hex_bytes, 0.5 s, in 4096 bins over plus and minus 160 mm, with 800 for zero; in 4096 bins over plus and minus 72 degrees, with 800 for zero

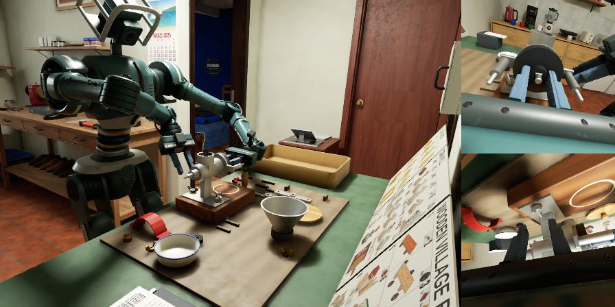R -136 322 952, 41 73 -54, 80 0 61, 33. L -15 301 960, -59 0 -81, -81 -1 59, 27. Base. Camera 450, 1 27 96, 100 -3 0

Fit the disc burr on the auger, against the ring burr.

800800800800800800B347F67FF8058037FB7FFA24800800800
